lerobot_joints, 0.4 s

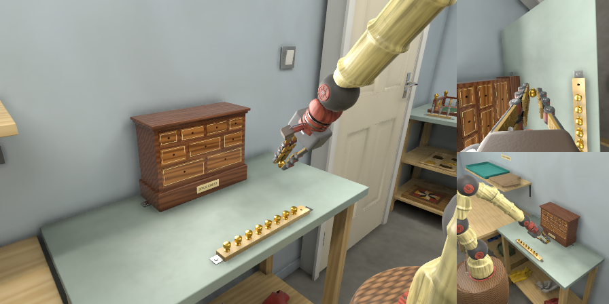R joints -2 -19 32 126 2 3 78, 522 22 141, 61 3 -79, -77 -21 -60, 16. Torso joints 92. Base. Camera -142 471 462, 86 -36 -35, -39 -92 0
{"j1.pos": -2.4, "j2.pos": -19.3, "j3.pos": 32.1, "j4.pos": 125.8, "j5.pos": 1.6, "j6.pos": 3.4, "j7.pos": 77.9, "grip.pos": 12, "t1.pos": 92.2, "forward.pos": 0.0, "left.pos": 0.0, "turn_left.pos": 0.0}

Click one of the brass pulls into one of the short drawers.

{"j1.pos": -3.3, "j2.pos": -21.6, "j3.pos": 36.3, "j4.pos": 124.9, "j5.pos": -1.0, "j6.pos": -7.0, "j7.pos": 82.1, "grip.pos": 6, "t1.pos": 92.2, "forward.pos": 0.0, "left.pos": 0.0, "turn_left.pos": 0.0}
